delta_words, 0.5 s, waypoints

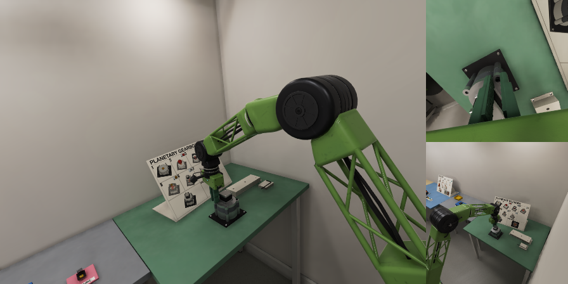R -44 478 779, 0 100 -1, -48 0 88, 14. Camera 548, -3 26 97, 99 11 0

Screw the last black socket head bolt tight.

R right 0 tipaway 0 close 14
